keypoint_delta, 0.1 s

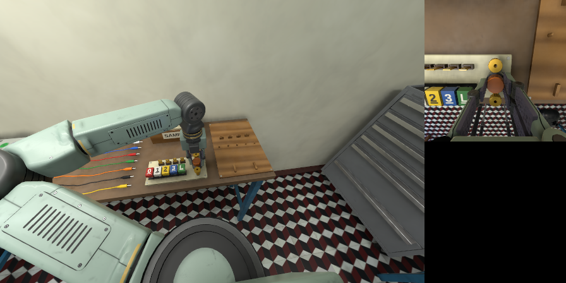R -64 467 337, 0 100 0, 99 0 14, 32. Base. Head -7 47. Camera 516, 0 73 68, 100 0 0

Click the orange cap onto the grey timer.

R499514500510500501490500499 B500500500 E500499
